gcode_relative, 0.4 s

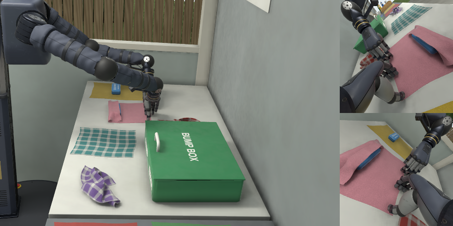R 580 -111 18, 0 0 -100, 12 99 0, 52, tips 15 13 125, 21 80 125, 4 80 125, -12 81 122, -28 83 109. L 597 49 18, 0 0 -100, 5 100 0, 52, tips 15 -13 125, 21 -80 125, 4 -80 126, -12 -81 121, -27 -83 109. Base. Camera 187 -1924 832, 25 89 -39, 97 -23 8

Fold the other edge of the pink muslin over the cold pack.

T1 G91 G1 X-0.2 Y0.1 Z-3.4 A0.0 B0.0 C0.0 S51.7
T2 G91 G1 X-0.7 Y0.3 Z-3.8 A0.0 B0.0 C0.0 S52.1
